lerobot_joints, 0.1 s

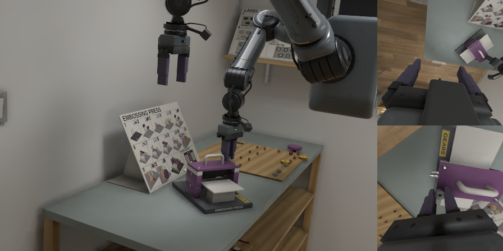R joints 107 8 -133 111 -47 2 -157, 390 -62 991, 1 0 -100, 28 96 0, 23. L joints -23 139 34 114 -69 39 146, 432 315 1300, 0 0 -100, 0 -100 0, 94. Torso joints 631. Base. Camera -181 1391 1459, 44 -87 -23, -88 -47 8
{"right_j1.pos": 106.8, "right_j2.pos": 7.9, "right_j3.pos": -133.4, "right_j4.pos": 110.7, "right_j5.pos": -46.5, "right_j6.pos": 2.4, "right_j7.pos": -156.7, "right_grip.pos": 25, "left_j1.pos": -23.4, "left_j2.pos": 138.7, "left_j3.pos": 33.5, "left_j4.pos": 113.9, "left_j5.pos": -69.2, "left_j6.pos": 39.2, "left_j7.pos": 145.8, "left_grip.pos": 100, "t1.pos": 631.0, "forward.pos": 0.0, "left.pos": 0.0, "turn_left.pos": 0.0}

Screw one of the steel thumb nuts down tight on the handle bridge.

{"right_j1.pos": 105.5, "right_j2.pos": 9.2, "right_j3.pos": -131.7, "right_j4.pos": 110.3, "right_j5.pos": -48.7, "right_j6.pos": 1.8, "right_j7.pos": -145.7, "right_grip.pos": 0, "left_j1.pos": -23.4, "left_j2.pos": 138.7, "left_j3.pos": 33.6, "left_j4.pos": 113.9, "left_j5.pos": -69.1, "left_j6.pos": 39.2, "left_j7.pos": 145.9, "left_grip.pos": 100, "t1.pos": 631.0, "forward.pos": 0.2, "left.pos": -0.1, "turn_left.pos": 0.0}
